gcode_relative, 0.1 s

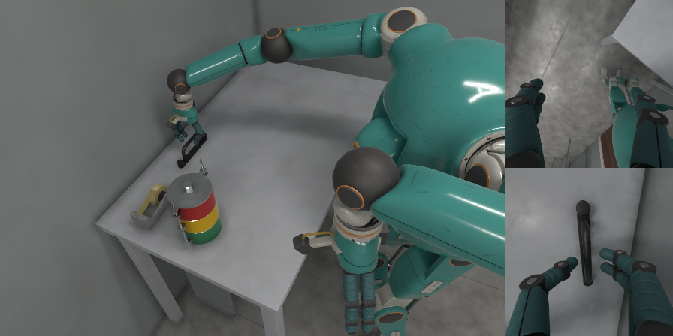R 647 -355 64, 10 -6 -99, 86 -49 11, 32, tips 0 -25 145, 12 24 147, -12 25 146. L 286 334 340, 0 0 -100, 0 -100 0, 126, tips 0 75 145, 12 -74 147, -12 -74 147. Base. Camera 393 614 903, 4 -69 -72, -99 4 -10

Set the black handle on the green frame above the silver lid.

T1 G91 G1 X-0.1 Y-0.1 Z-1.8 A0.0 B0.0 C0.0 S26.5
T1 M100 (thumb) 0.0 3.1 -1.0
T1 M100 (index) 0.0 -2.5 -1.0
T1 M100 (middle) 0.0 -2.1 -0.5
